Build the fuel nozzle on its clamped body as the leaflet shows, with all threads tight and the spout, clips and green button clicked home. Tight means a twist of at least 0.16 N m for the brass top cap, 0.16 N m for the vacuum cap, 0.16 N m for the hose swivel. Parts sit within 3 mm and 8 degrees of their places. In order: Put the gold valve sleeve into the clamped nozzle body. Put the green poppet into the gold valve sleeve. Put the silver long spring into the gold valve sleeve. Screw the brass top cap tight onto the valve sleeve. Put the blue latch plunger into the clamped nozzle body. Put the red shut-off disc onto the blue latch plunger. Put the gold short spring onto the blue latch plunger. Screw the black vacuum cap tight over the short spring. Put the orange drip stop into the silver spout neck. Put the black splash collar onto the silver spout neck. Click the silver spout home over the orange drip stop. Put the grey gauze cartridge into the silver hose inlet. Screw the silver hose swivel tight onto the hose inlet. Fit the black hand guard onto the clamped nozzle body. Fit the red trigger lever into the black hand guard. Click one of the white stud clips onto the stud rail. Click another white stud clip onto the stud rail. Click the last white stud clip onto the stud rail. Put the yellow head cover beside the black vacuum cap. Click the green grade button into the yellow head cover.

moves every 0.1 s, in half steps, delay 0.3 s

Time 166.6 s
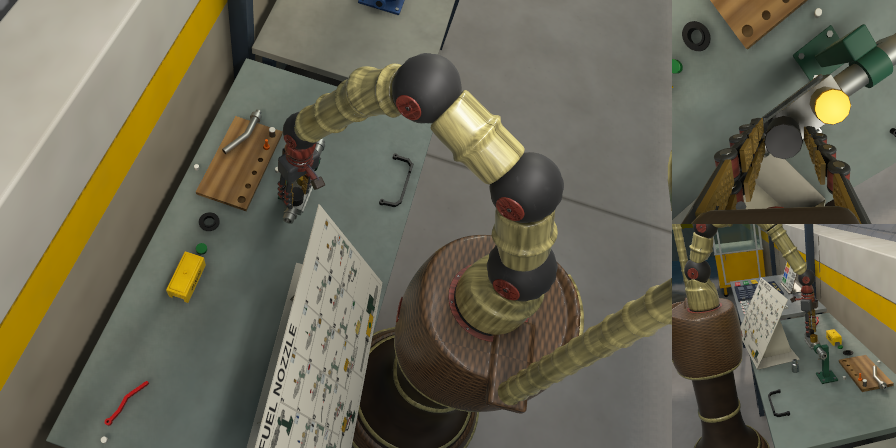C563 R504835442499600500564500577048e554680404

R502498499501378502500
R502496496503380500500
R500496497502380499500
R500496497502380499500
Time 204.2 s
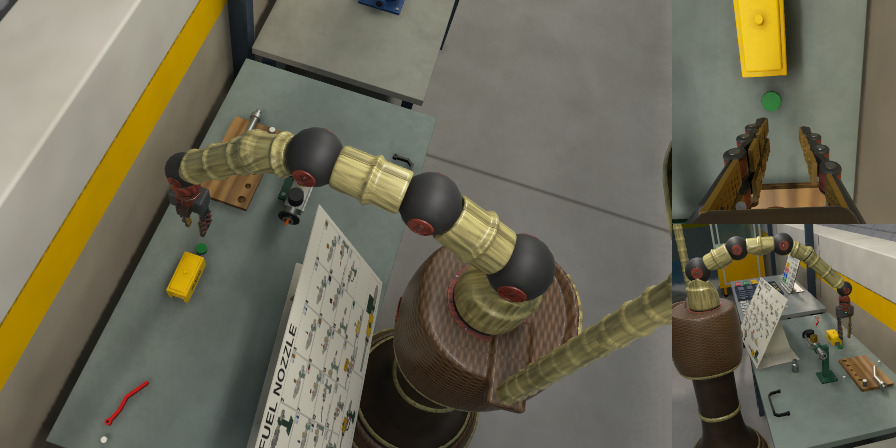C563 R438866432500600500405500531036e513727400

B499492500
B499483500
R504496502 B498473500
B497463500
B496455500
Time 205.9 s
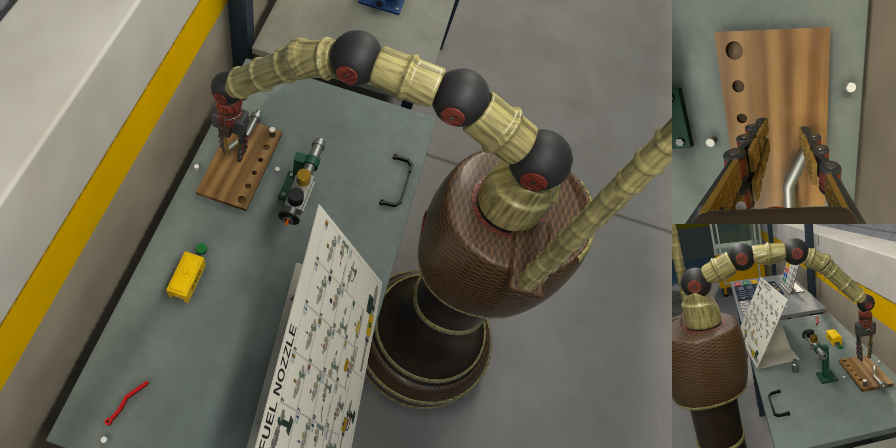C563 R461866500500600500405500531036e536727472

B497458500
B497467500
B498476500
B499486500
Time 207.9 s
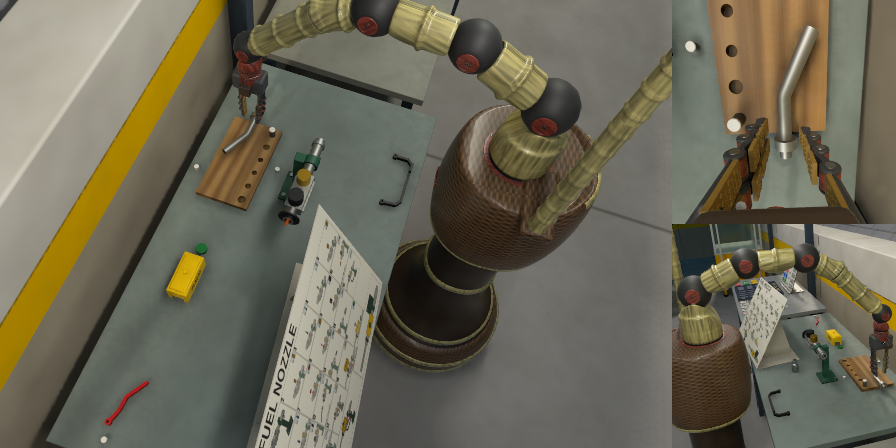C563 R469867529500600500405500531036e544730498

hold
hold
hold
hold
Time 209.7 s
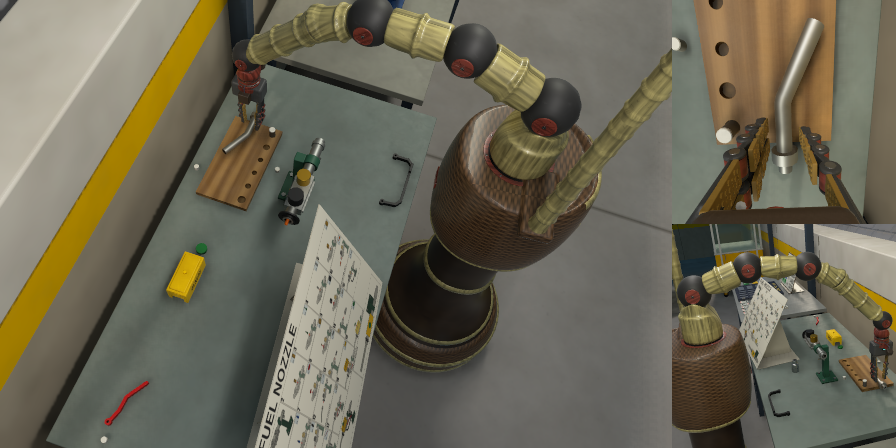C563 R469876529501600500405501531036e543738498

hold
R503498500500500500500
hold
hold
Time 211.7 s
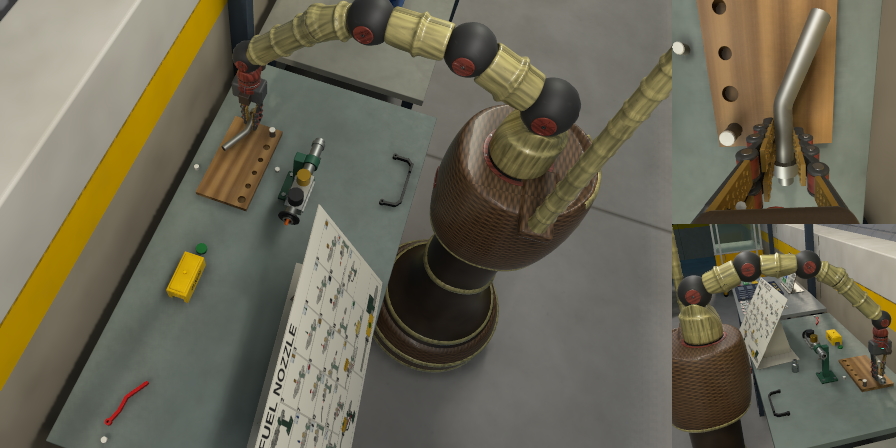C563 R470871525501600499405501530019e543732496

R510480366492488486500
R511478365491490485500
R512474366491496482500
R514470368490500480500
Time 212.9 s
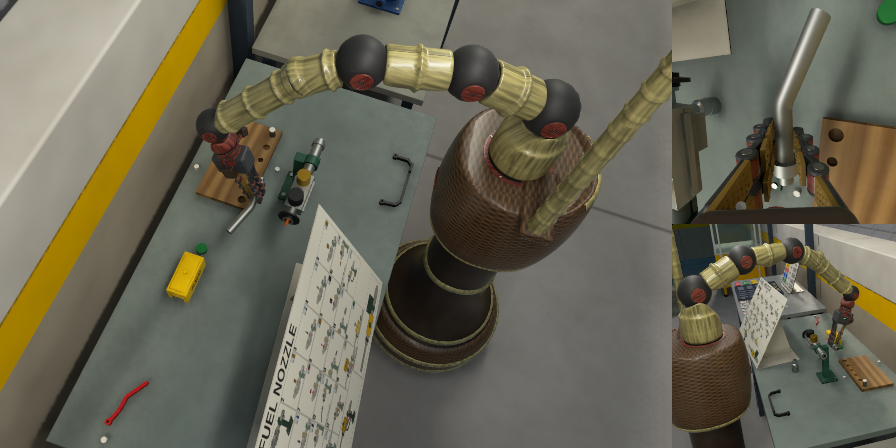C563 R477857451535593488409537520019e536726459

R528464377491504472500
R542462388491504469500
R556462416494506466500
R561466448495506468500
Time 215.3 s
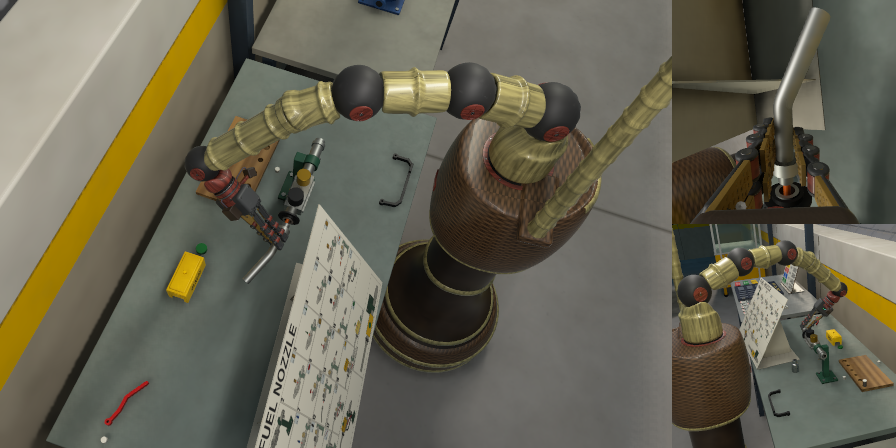C563 R492844413562571466432570522019e535730446

R518506524516486495500
R520504525512488496500
hold
hold
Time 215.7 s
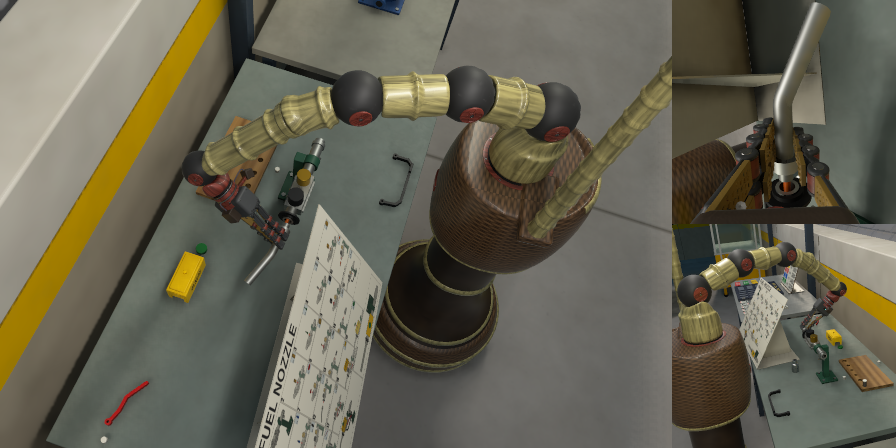C563 R493844413565571473432570522019e535732444

hold
R511500514
R506500501
R502500486
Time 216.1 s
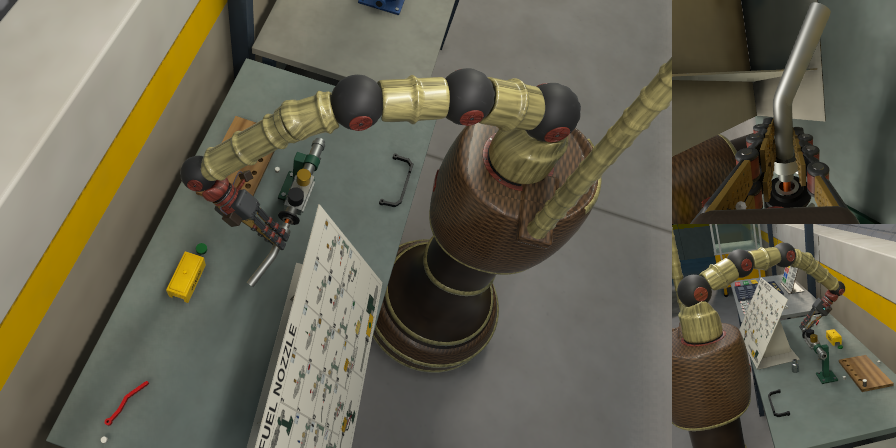C563 R493844413566572477432570521019e535733442

R497498477
R496498475
hold
hold
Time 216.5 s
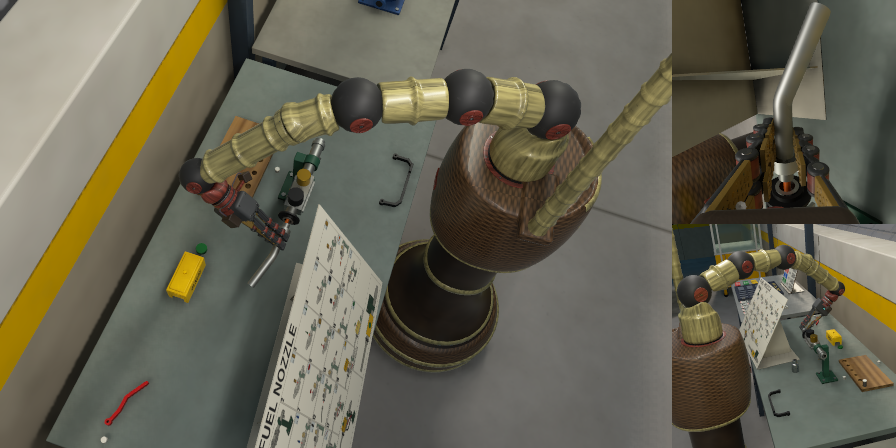C563 R493845412567571479432570522019e535737440

hold
hold
hold
hold
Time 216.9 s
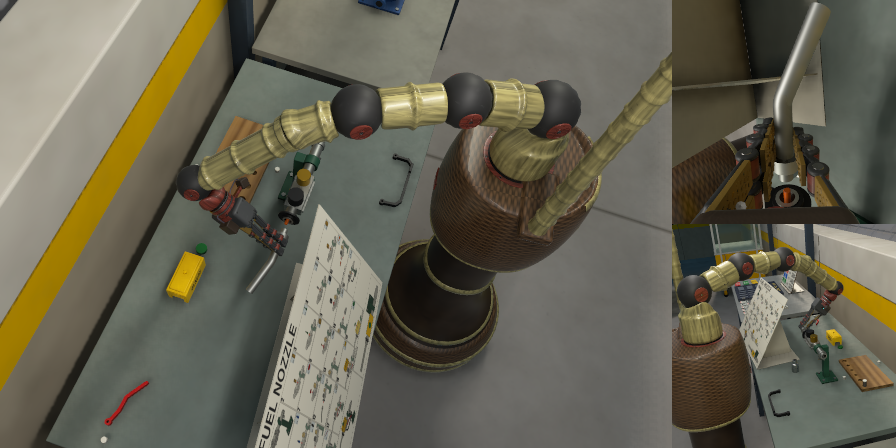C563 R492845409567571479432570522019e535738438

R505494504
hold
hold
hold
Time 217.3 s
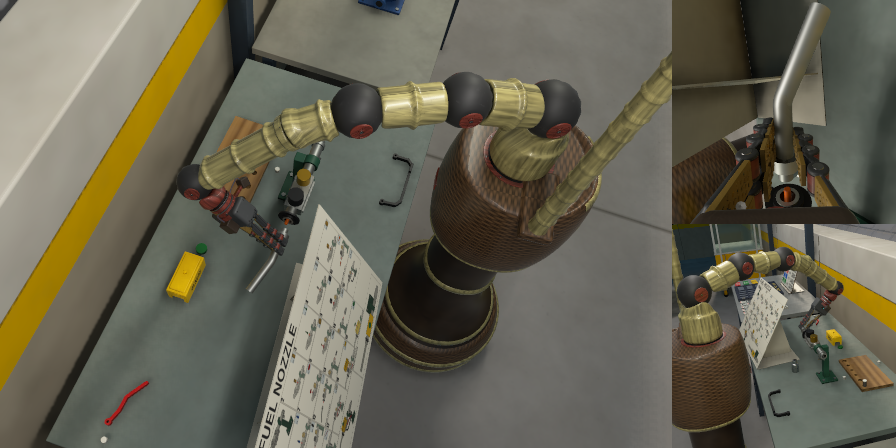C563 R493845409567571479432570522019e535738438

R504496512
R506494524497502500500
R508492529493506501500
R509490528490510503500
R507492522491510505500
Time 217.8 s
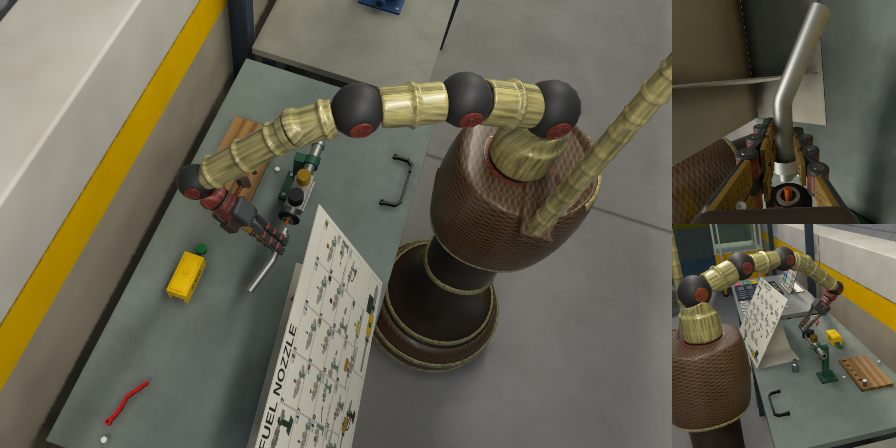C563 R493845411567571479432570522019e535737439

R509494518494506502500
R507496512496502501500
R506496511
R503494508
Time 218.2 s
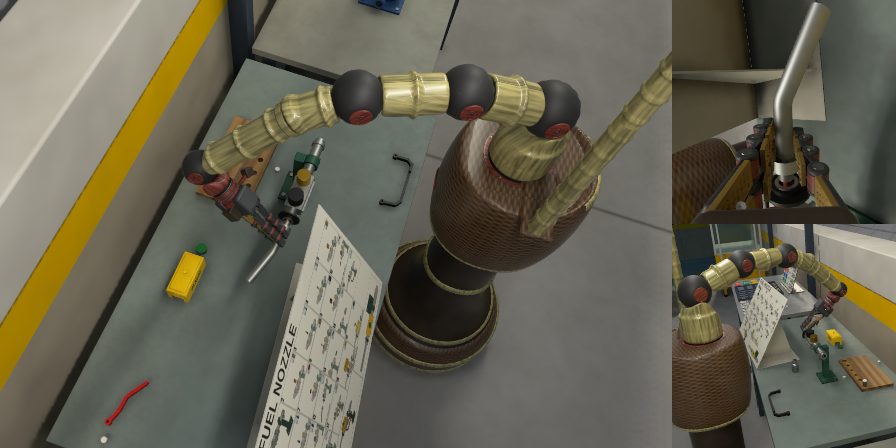C563 R493844416564571471433571522019e535733445

R502492506500500500500
R502494503504496499500
R505496504509492498500
R507498502510488497500
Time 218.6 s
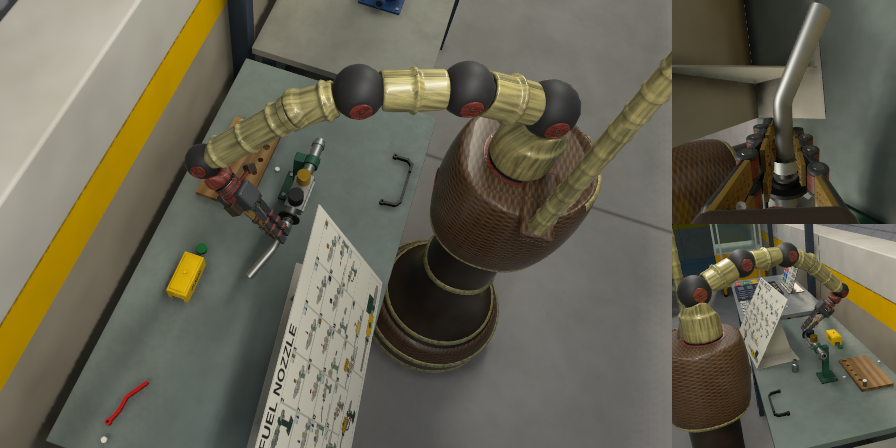C563 R494844417564570470433571521019e535732446

R508500501510490497500
R507498502508492497500
hold
hold
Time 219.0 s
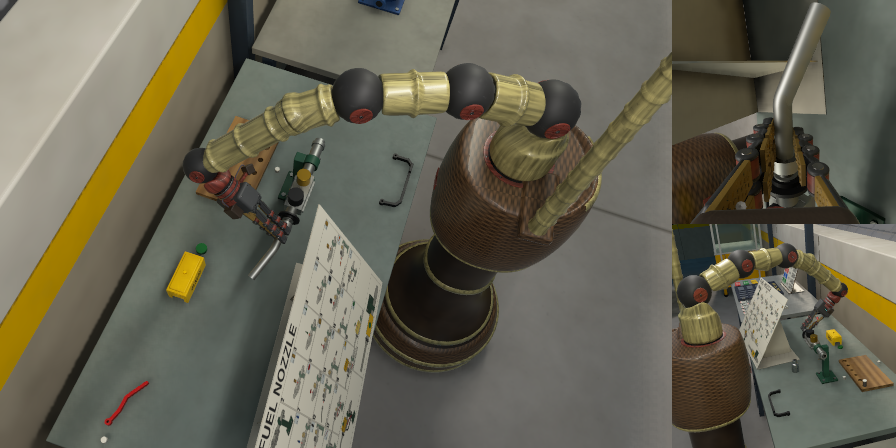C563 R494845417567571477433571522019e535735443

hold
R506496511
R508496514
R507496512
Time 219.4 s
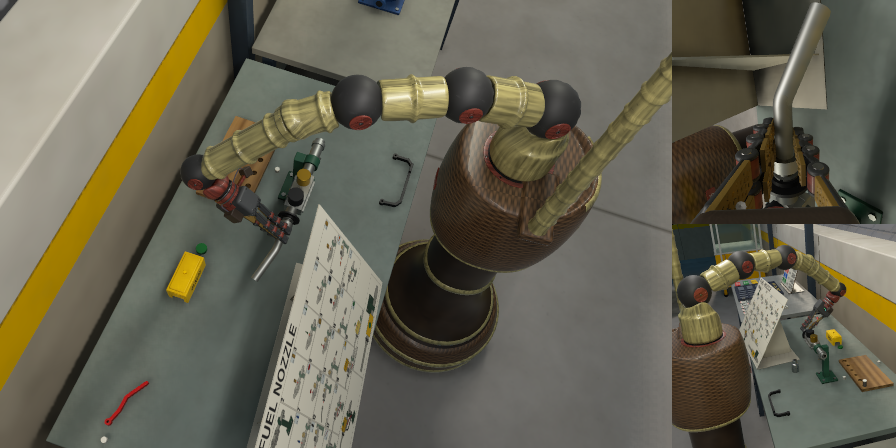C563 R495845417568570481433571522019e535736442

hold
hold
R504496502500500500517
hold
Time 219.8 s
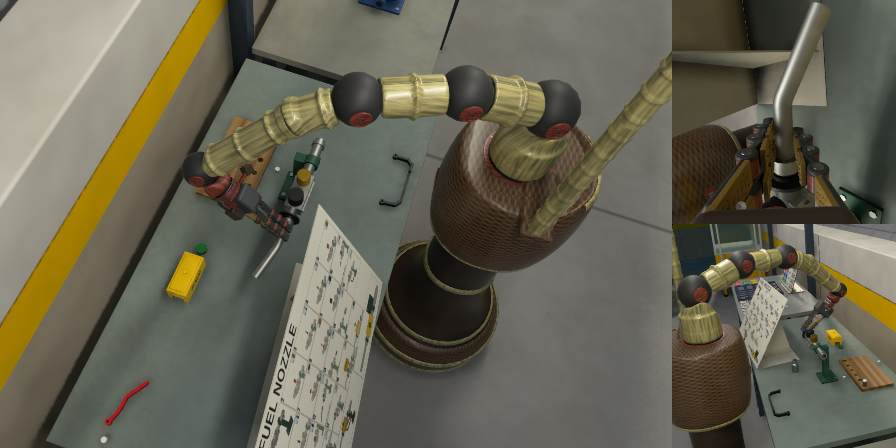C563 R495845419568570480433571522019e535735443

hold
hold
hold
hold
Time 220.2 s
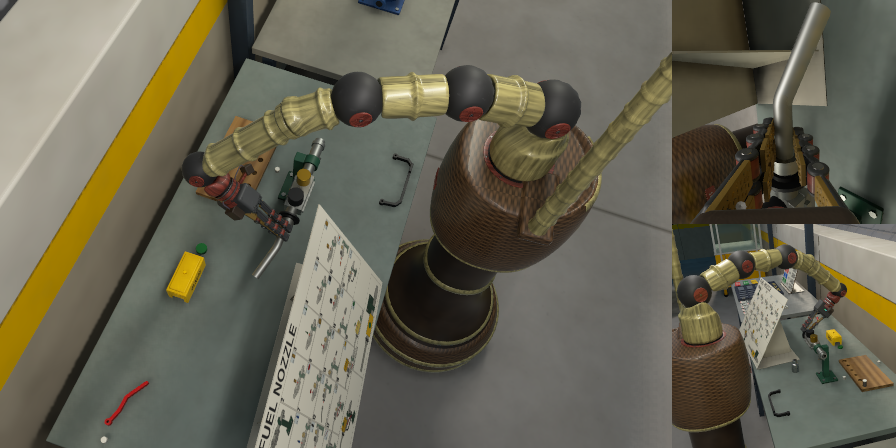C563 R495845419568570480433571522020e535735443

hold
hold
R505496504502500506500
R507496502505500516500
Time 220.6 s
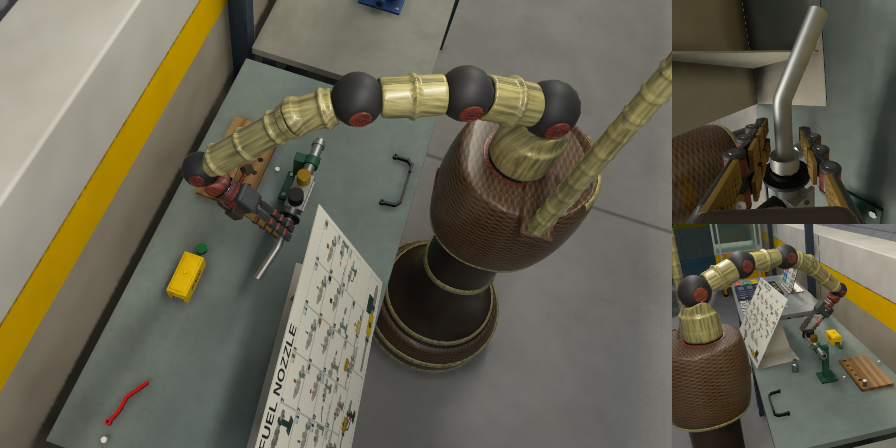C563 R495845419568570480433571522036e535735443

R507494499511500530500
R508492501514500545500
R508492501520500555500
R507494499522498561500
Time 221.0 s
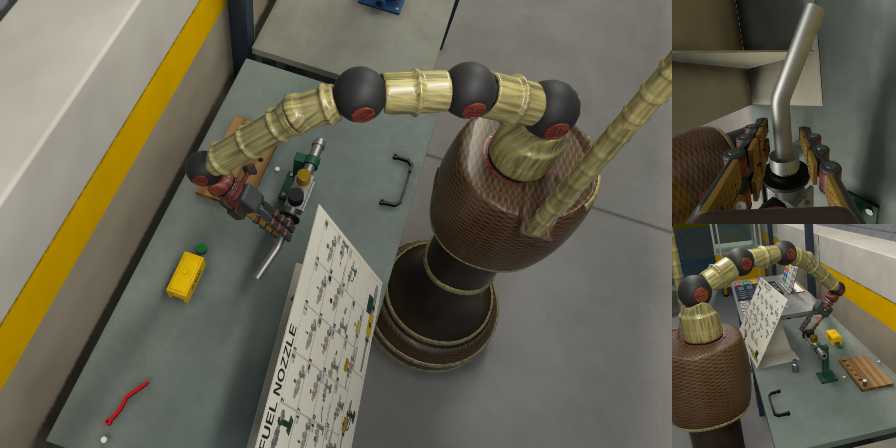C563 R496845419561577483426563524036e537725442

R508496497523498566500
R507498499523500566500
R506496501521500560500
R504496499514500545500
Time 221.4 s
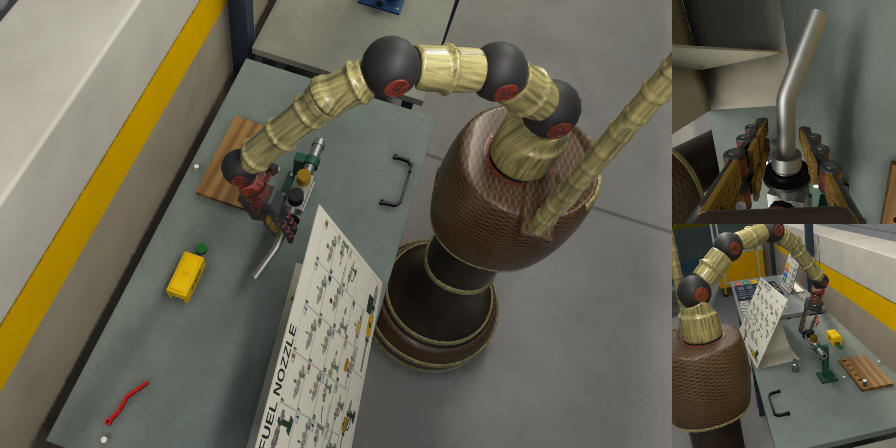C563 R497845419525597495408525530036e550699437

R502496499509500528500
Re496490485
R501496502501500504464
hold
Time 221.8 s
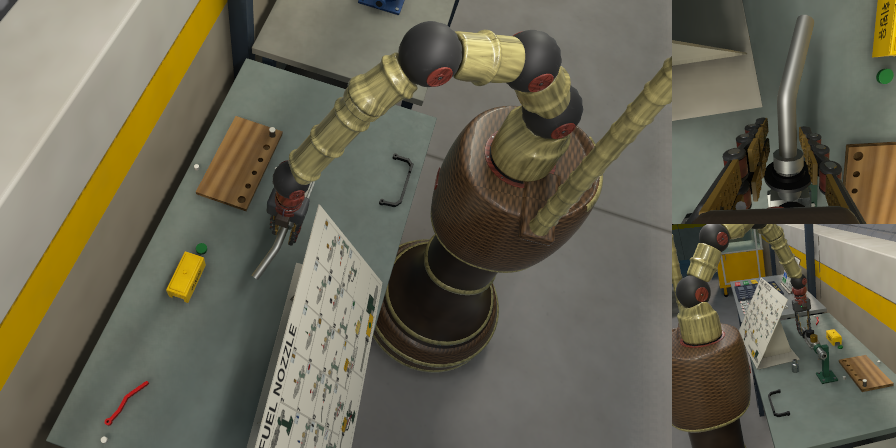C563 R498845419492600504405491531036e561688432

R504496502
hold
hold
hold
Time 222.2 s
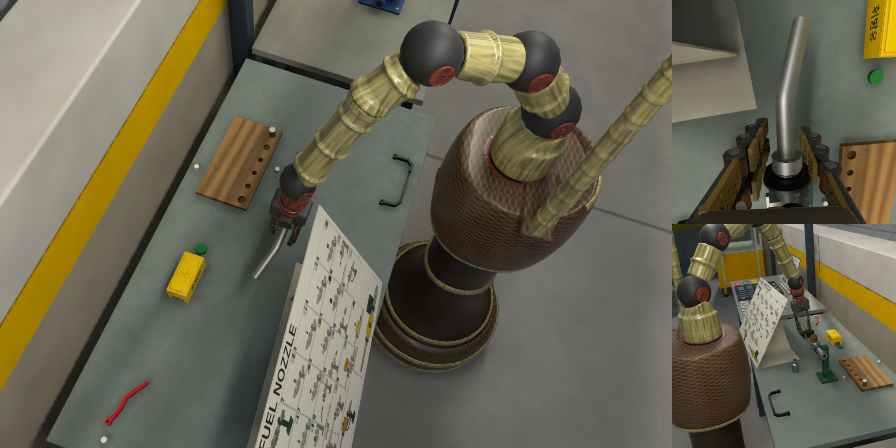C563 R498845419490599505405489530036e560687431

hold
Re487506493
hold
hold
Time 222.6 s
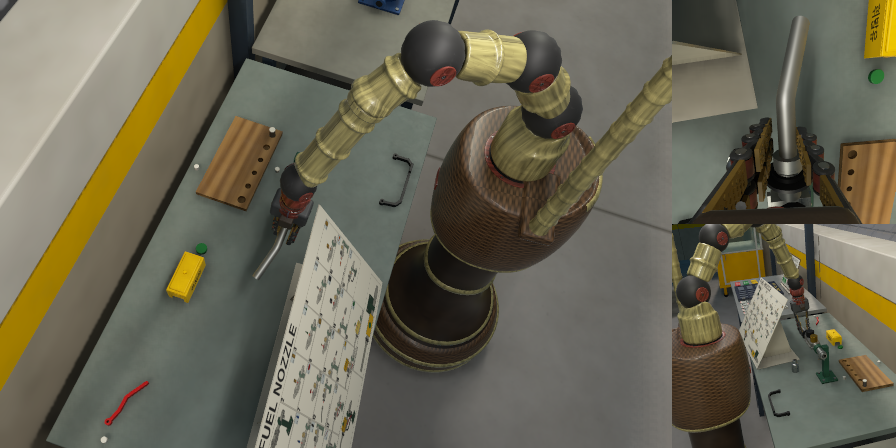C563 R498845419490599505405489531027e560687431

hold
hold
hold
hold
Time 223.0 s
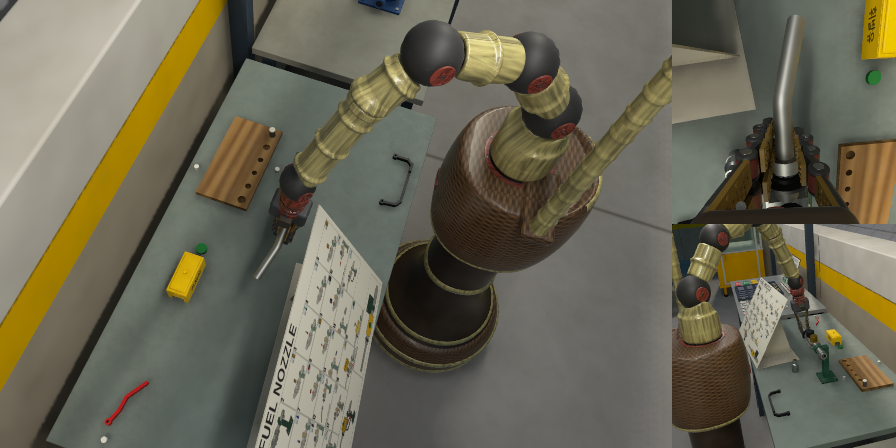C563 R498845419490599505405489530019e560687431

R504496505495500486500
R502494503487502470500
R501494504483502455500
R501496504481502449500
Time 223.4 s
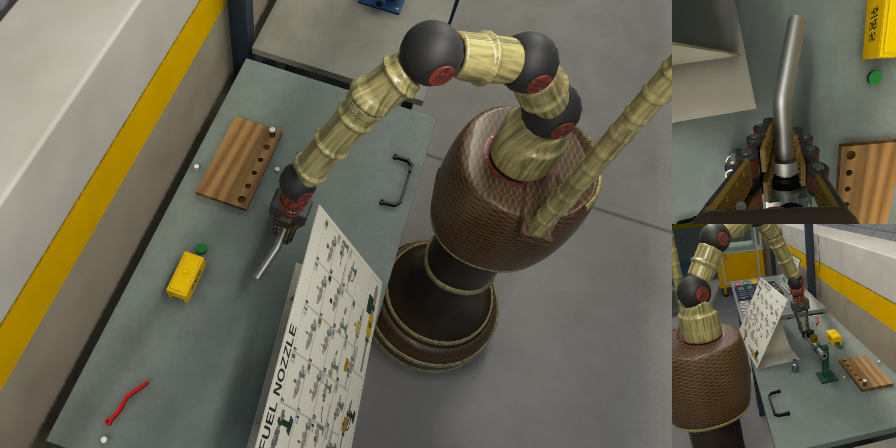C563 R498845419492600504405491530019e559687432

R500496503479500448500
R500496503479500448500
R500496503483500452500
R500496503485500461500
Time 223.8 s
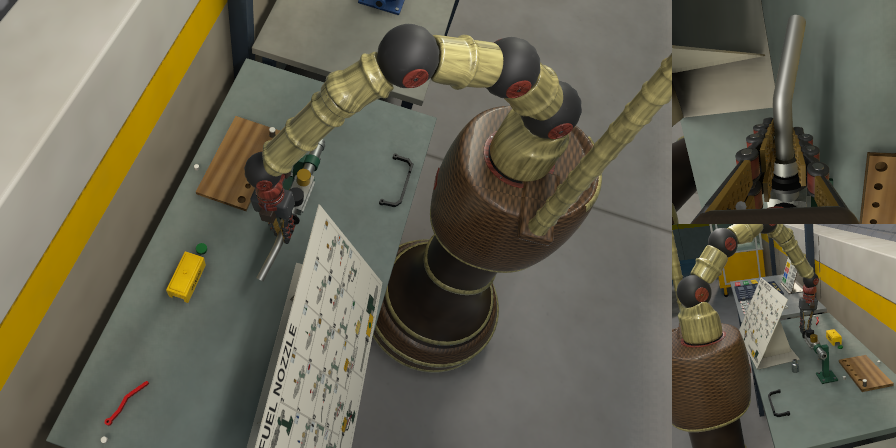C563 R497845419526596493408527530019e549699437

R502496503492502476500
hold
R506494508500500500500
R508496514
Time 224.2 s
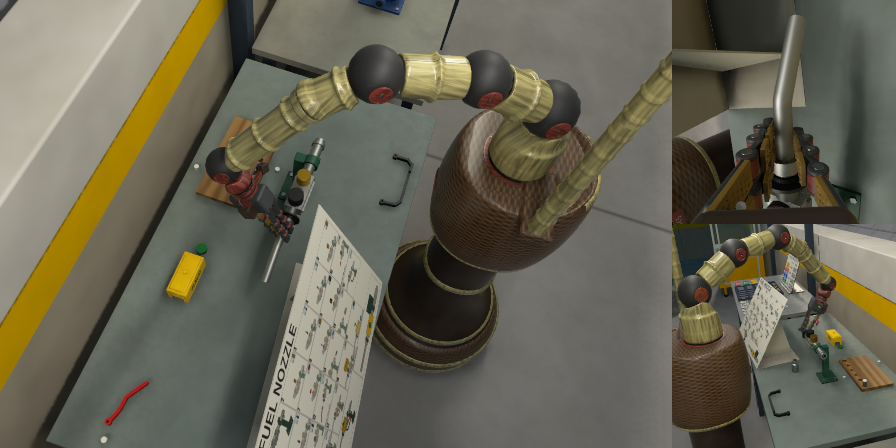C563 R496845419551584484420554527019e540715441

R511496524
R515496532
R515496536
R518496539
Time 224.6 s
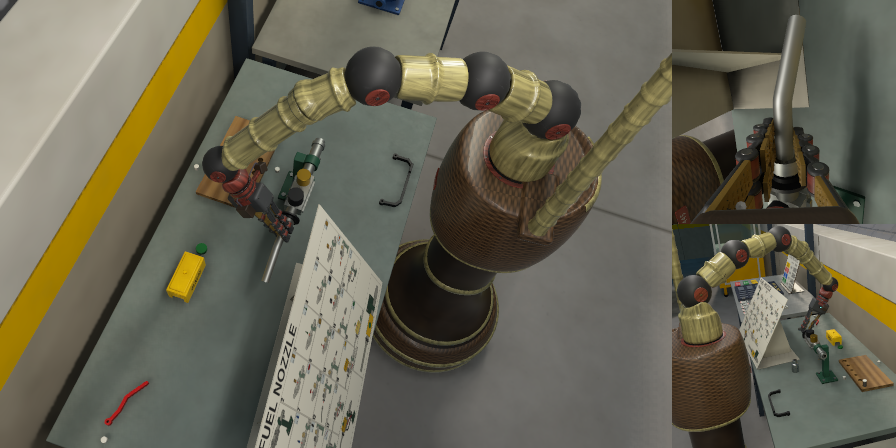C563 R496845419551585483420553526019e540715442

R518496539
hold
hold
R514496527
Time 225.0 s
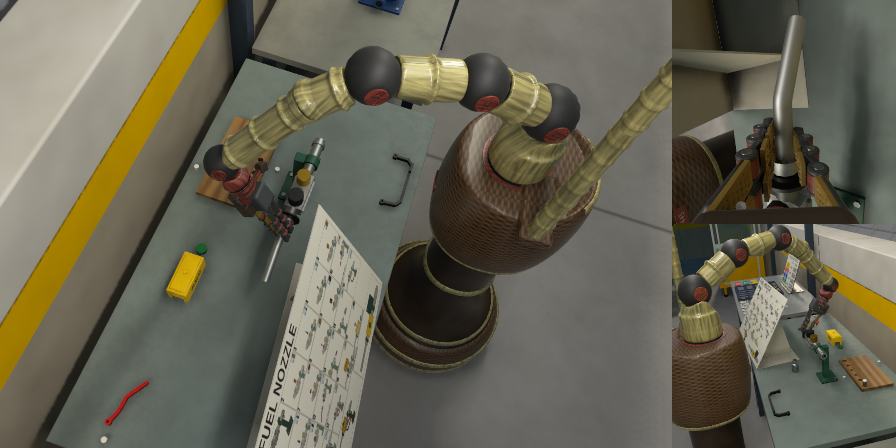C563 R496845419550585482420553526019e540713444

R511496517
R506496508
R503496500
R503496500
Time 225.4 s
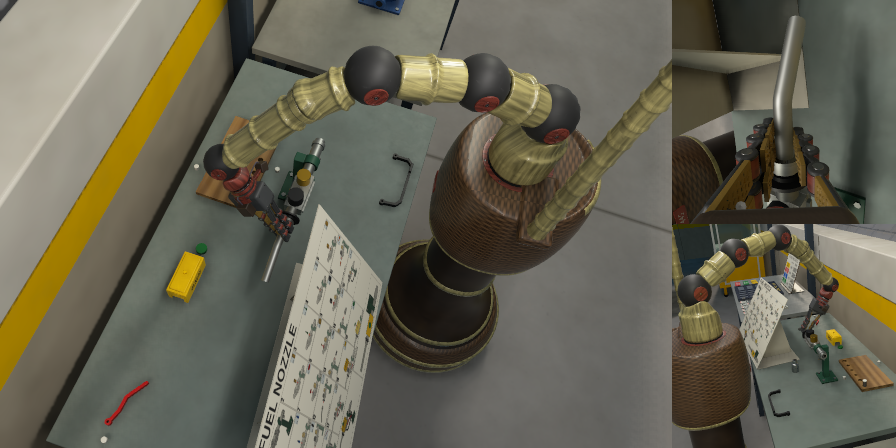C563 R496845419550584482420553526019e540714444

hold
hold
R501494502
R502494499
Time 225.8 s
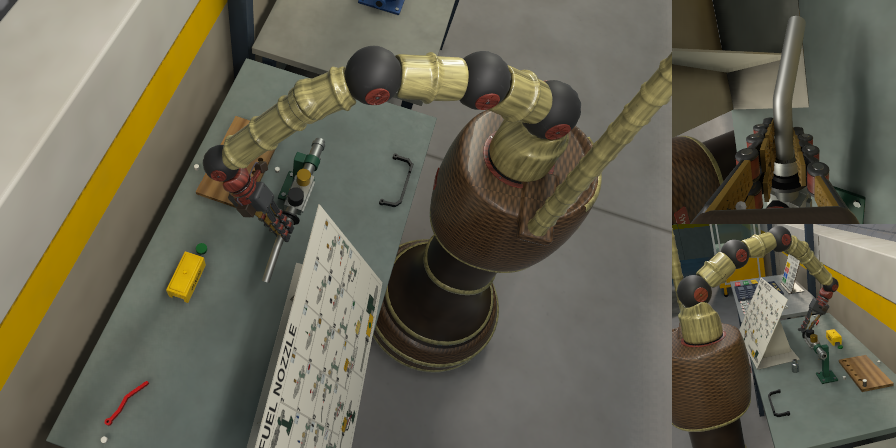C563 R496845419551584483420554526019e540715442

hold
hold
hold
R503494500
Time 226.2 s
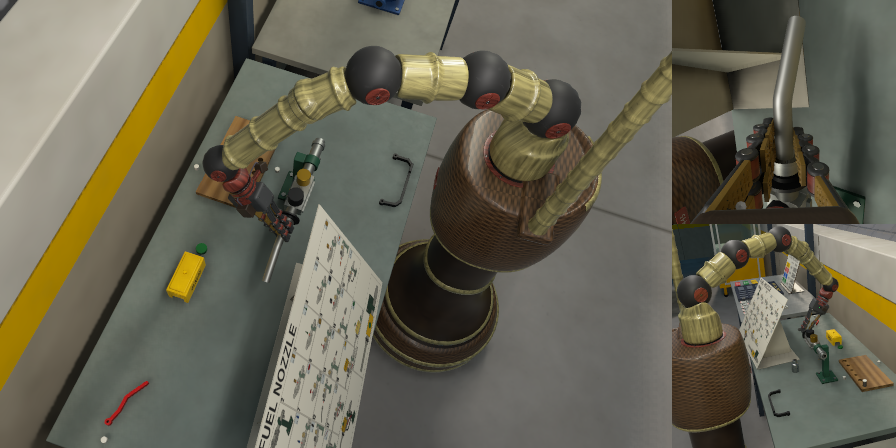C563 R496845419551584483420554526019e540715442

R504494505502500499512
hold
hold
hold
hold
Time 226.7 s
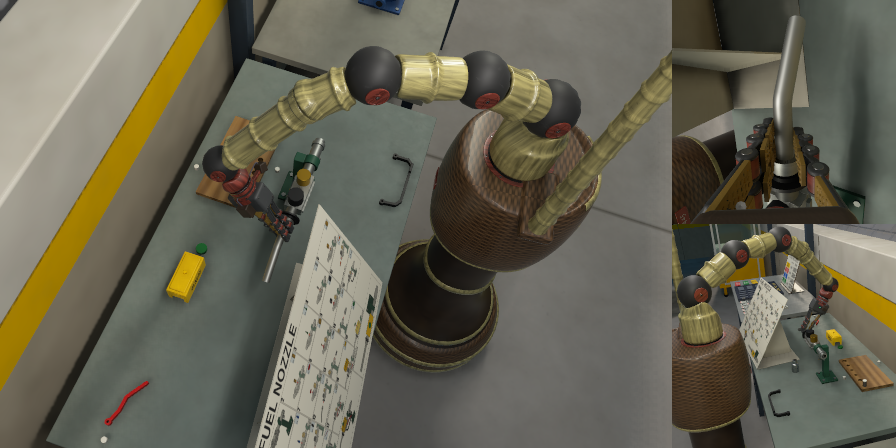C563 R496845419551584483420554526019e540715442

hold
hold
hold
hold
hold
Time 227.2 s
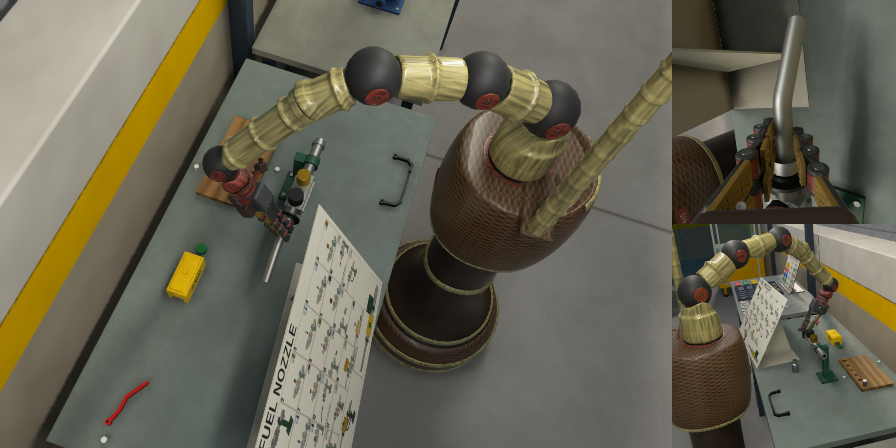C563 R496845419551584483420554526021e540715442

hold
R499488506
R493478508
R485460519501502502500
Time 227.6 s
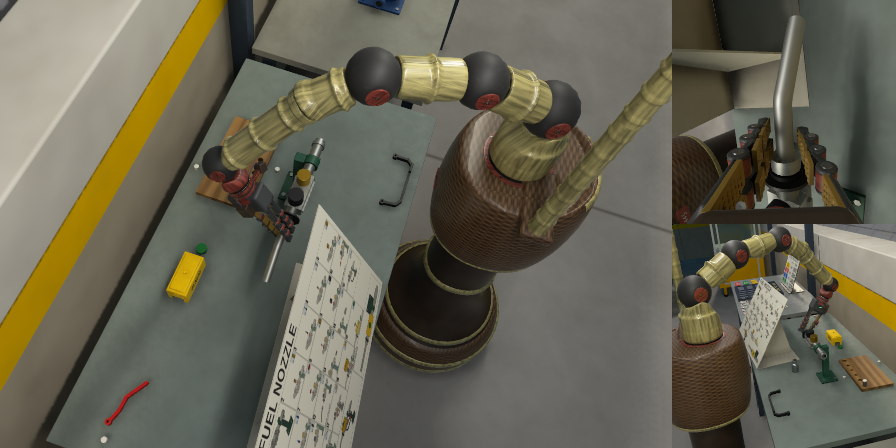C563 R496845419551584483420554527031e540715442

R479446534505506504500
R479434564511516507500
R483432589516528511500
R491440609518538514500
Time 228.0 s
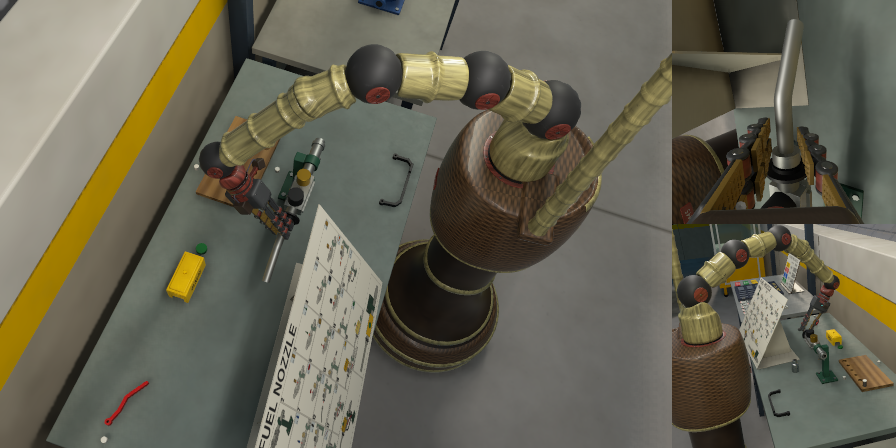C563 R494841421551585483420553528031e540714442

R494448616521544514500
R498476621523546513500
R501508621524550512500
R505540623526552510500
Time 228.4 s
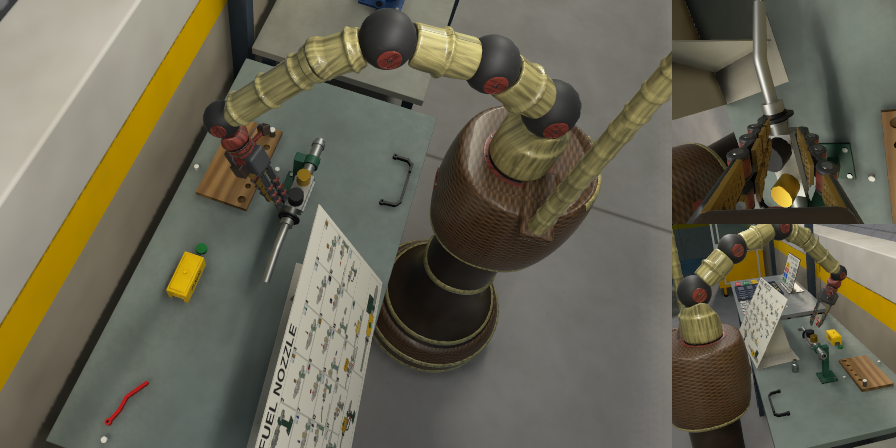C563 R490827442538591483426541553031e547698455

R505554623526554510500
R507562623524554512500
R507560623523554513500
R507560623520552512500
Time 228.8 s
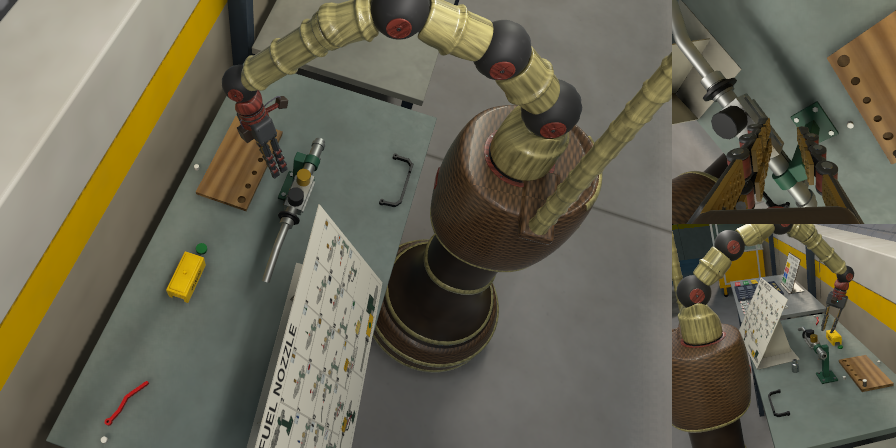C563 R489833467525596487448525582031e550695467

R502560623518552514500
R497562624515546513500
R492562623513540513500
R489562620513536513500
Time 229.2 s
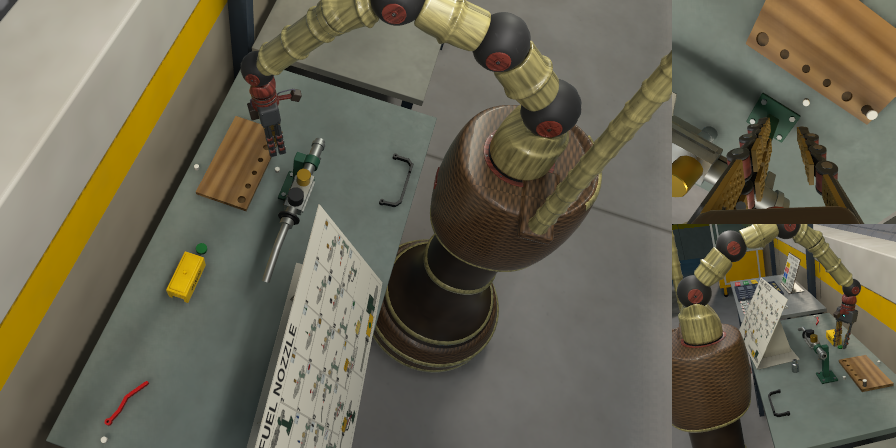C563 R489844488514599492477511597031e550697476

R490562611511534511500
R494556586507526509500
R497550558506516508500
R498536527
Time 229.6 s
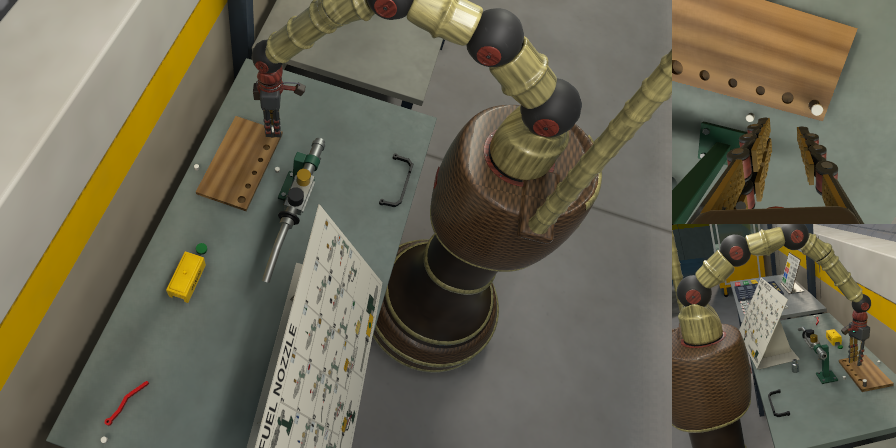C563 R486859515503600498507502600031e550710492

R499522506
R500508497
hold
hold
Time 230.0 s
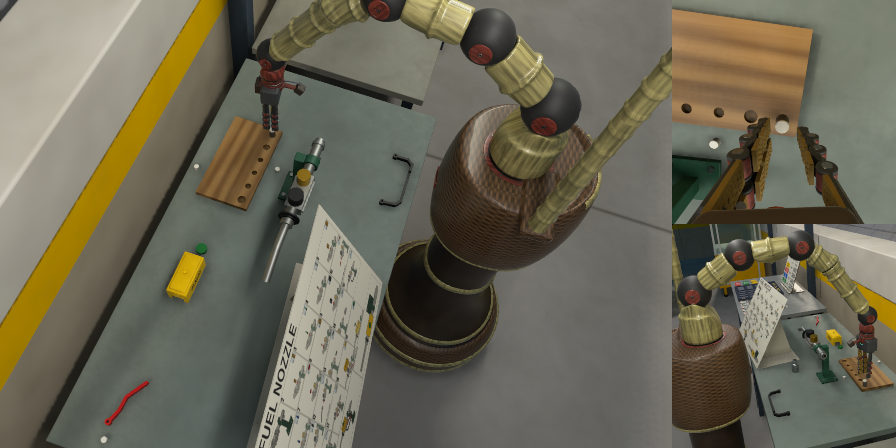C563 R485867523500600500514500599031e549717496

hold
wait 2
R500498497
R501498494
hold
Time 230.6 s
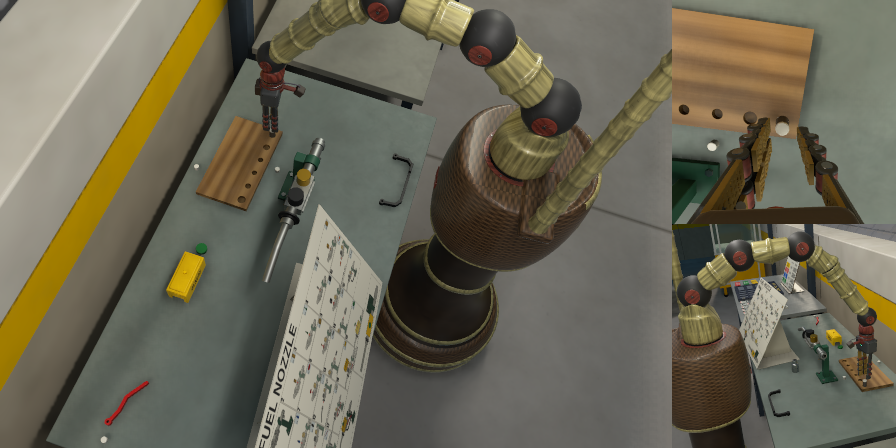C563 R485867523500600500514500599031e549717496

hold
hold
R503504500
R503512500500502500500
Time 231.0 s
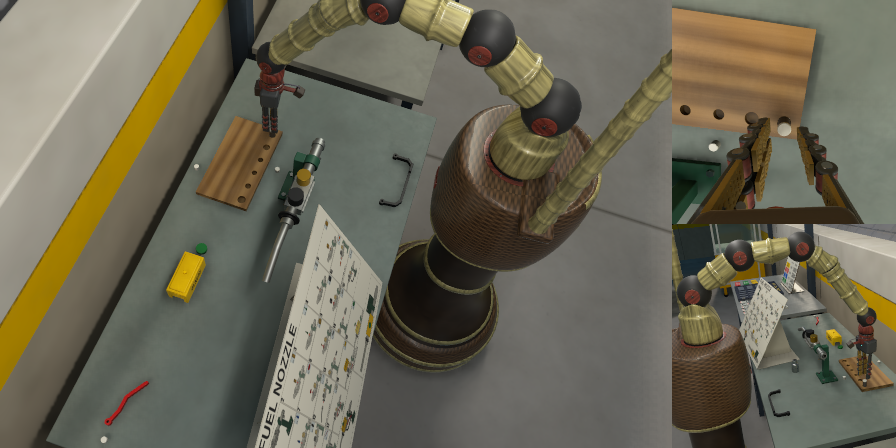C563 R485868522500600500514500599031e548717496

R504524499
R503530500
R504526499
R503516500500500500477
hold
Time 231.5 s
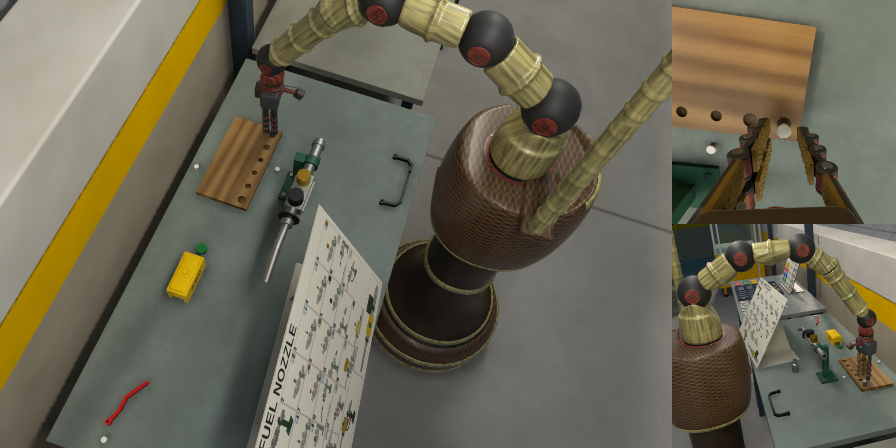C563 R485871523500600500515500599031e547721496

hold
hold
hold
hold
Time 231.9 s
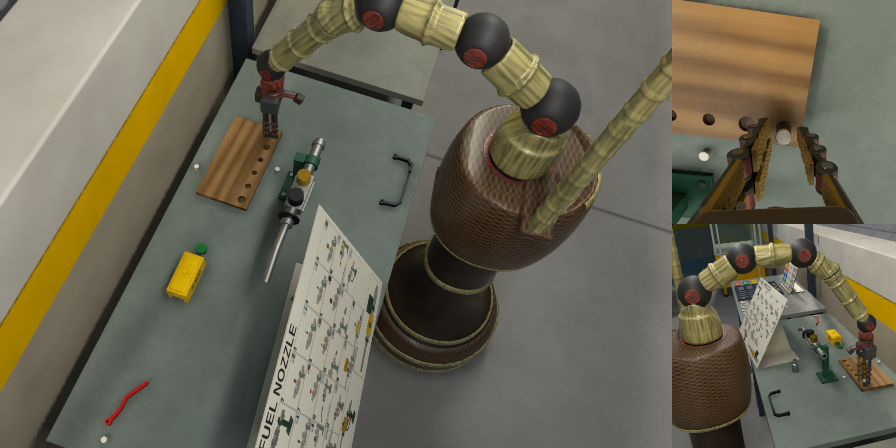C563 R486875523500600500515500599031e547723497

hold
hold
hold
hold
